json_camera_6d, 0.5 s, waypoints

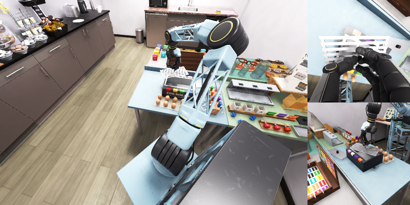R 184 -323 1023, 19 59 79, 96 -26 -4, 11, tips 0 -13 174, 30 0 174, 0 21 179, -30 1 174. Camera 1584, 0 -64 -77
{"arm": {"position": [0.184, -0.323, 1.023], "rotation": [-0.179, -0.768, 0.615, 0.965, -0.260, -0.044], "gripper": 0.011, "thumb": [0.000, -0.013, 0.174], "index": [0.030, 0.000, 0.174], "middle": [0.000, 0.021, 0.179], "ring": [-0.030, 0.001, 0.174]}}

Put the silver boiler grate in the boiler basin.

{"arm": {"position": [0.247, -0.255, 1.020], "rotation": [0.268, -0.747, 0.609, 0.943, 0.073, -0.324], "gripper": 0.000, "thumb": [0.000, -0.003, 0.170], "index": [0.030, 0.000, 0.174], "middle": [0.000, 0.002, 0.172], "ring": [-0.030, 0.001, 0.174]}}
